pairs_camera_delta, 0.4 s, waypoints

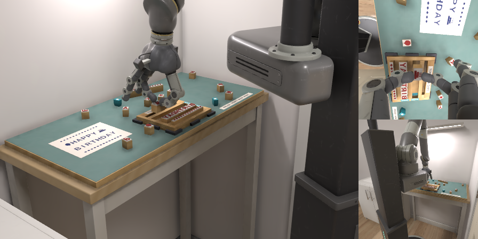R -60 -48 1265, -8 89 46, -78 -34 53, 14, tips 0 -21 158, 30 95 176, 0 17 160, -30 102 173. Base. Camera 1387, -1 -92 -39

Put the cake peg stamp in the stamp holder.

position x=+1 y=+9 z=+4 rotation rx=+1.6 ry=-1.4 rz=+2.2 grip=-14 thumb thumb_x=+0 thumb_y=+4 thumb_z=-2 index index_x=+0 index_y=+1 index_z=+0 middle middle_x=+0 middle_y=-8 middle_z=-4 ring ring_x=+0 ring_y=+1 ring_z=+0 | base forward=+0 left=+0 turn_left=+0.0
